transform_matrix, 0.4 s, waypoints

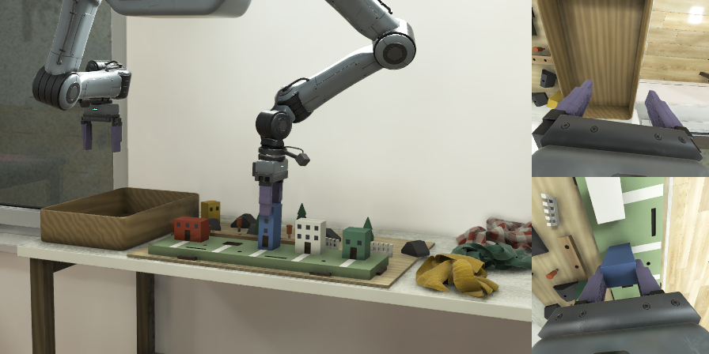R 171 -154 130, -1 2 -100, -100 0 1, 51. L 300 420 239, -1 0 -100, 11 99 0, 94. Base. Camera -1748 -959 517, 91 39 -15, 39 -92 1
right matrix: -0.002 -1.000 -0.011 0.171 -1.000 0.001 0.025 -0.154 -0.025 0.011 -1.000 0.130; gripper: 0.051
left matrix: -0.993 0.114 -0.005 0.300 0.114 0.993 -0.002 0.420 0.005 -0.002 -1.000 0.239; gripper: 0.094
base: 0.000 0.000 0.000

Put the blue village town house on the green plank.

right matrix: -0.010 -1.000 0.003 0.169 -1.000 0.010 0.006 -0.152 -0.006 -0.003 -1.000 0.125; gripper: 0.041
left matrix: -0.993 0.114 -0.005 0.300 0.114 0.993 -0.003 0.420 0.005 -0.003 -1.000 0.239
